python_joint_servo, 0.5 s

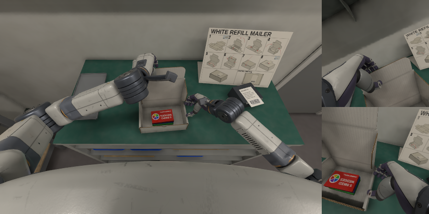R joints 4 41 -30 119 32 -53 54, 451 -132 888, -3 50 -86, 100 0 -4, 51, tips 16 14 125, 21 79 125, 4 80 125, -13 80 121, -27 82 109. L joints 46 28 -64 128 0 -89 80, 517 23 1074, 41 -24 -88, -91 -8 -41, 36, tips 15 -21 124, 21 -72 125, 4 -73 125, -13 -73 121, -28 -75 109. Torso joints 790. Base. Head 0 60. Camera 115 0 1485, 50 0 -86, 0 -100 0
right.servo_j([0.068, 0.724, -0.532, 2.073, 0.558, -0.919, 0.934])
right.gripper.move(0.051)
right.move_thumb(0.016, 0.014, 0.125)
right.move_index(0.021, 0.079, 0.125)
right.move_middle(0.004, 0.080, 0.125)
right.move_ring(-0.013, 0.080, 0.121)
right.move_little(-0.027, 0.082, 0.109)
left.servo_j([0.808, 0.496, -1.124, 2.237, 0.001, -1.545, 1.390])
left.gripper.move(0.036)
left.move_thumb(0.015, -0.021, 0.124)
left.move_index(0.021, -0.072, 0.125)
left.move_middle(0.004, -0.073, 0.125)
left.move_ring(-0.013, -0.073, 0.121)
left.move_little(-0.028, -0.075, 0.109)
torso.move(0.790)
base.move(0.000, 0.000, 0.000)
head.move(0.001, 1.046)

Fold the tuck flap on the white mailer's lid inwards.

right.servo_j([0.054, 0.713, -0.537, 2.064, 0.529, -0.902, 0.934])
right.gripper.move(0.049)
right.move_thumb(0.010, 0.015, 0.124)
right.move_middle(0.005, 0.079, 0.125)
left.servo_j([0.810, 0.495, -1.123, 2.234, 0.005, -1.544, 1.389])
left.gripper.move(0.022)
left.move_thumb(0.015, -0.028, 0.124)
left.move_index(0.021, -0.065, 0.125)
left.move_middle(0.004, -0.065, 0.125)
left.move_ring(-0.013, -0.065, 0.121)
left.move_little(-0.028, -0.066, 0.109)
